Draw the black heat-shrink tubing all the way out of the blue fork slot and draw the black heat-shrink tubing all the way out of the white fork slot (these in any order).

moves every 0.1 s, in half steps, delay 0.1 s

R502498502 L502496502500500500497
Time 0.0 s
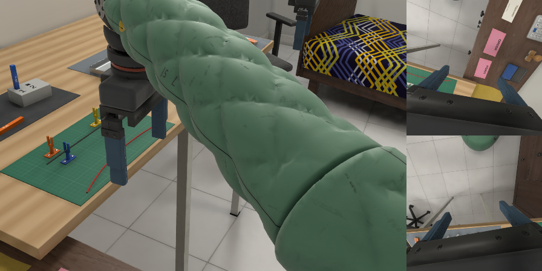C532 R565591512500600500465500406110e653552600 L479588374500600500465500406110e548549269

L500498510500498500500
R504498500 L499500522500496500490
L494506542500488500500
L486510565500480500491
L483512583500472500500
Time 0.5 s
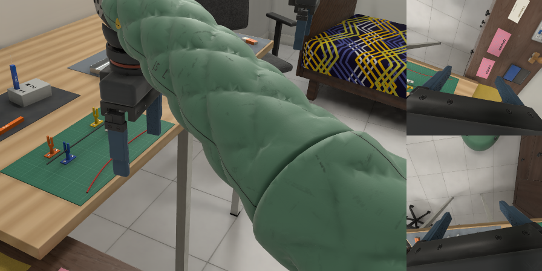C532 R565591512500600500465500406110e653552600 L478589381500600500471500404092e545549273

R502498502 L481514593500468502491e445492580
L482516597500466502500e445488588
L482514595500464502491
L482514597500464500500
L480514595500466500491
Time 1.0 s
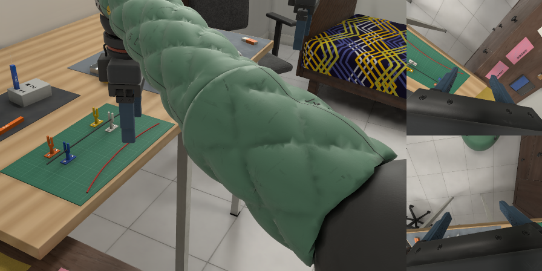C532 R565591512500600500465500406110e653552600 L472594407500600500503500400073e532546293

L479516593500466502500e457502594
L480518595502464502491e460498600
L480516595502464502500
L480518595500464502491
L479520591500466502500
